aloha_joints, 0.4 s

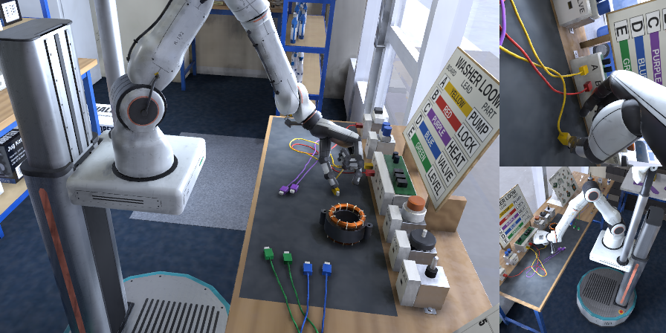R joints -32 30 122 85 -44 -71, 610 158 888, 23 -53 -82, 94 33 5, 26, tips 21 33 177, 22 99 178, 9 62 105, -14 57 94, -30 55 85. Torso joints 574. Base. Camera 434 -894 1555, -9 85 -52, 99 12 3
[-0.560, 0.515, 2.137, 1.491, -0.761, -1.240, 0.19, 0.021, 0.033, 0.177, 0.022, 0.099, 0.178, 0.009, 0.062, 0.105, -0.014, 0.057, 0.094, -0.030, 0.055, 0.085, 0.574, 0.000, 0.000, 0.000]

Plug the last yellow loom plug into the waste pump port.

[-0.558, 0.515, 2.149, 1.473, -0.755, -1.219, 0.20, 0.022, 0.032, 0.177, 0.021, 0.100, 0.178, 0.009, 0.062, 0.105, -0.014, 0.057, 0.094, -0.030, 0.055, 0.085, 0.573, 0.000, 0.000, 0.000]
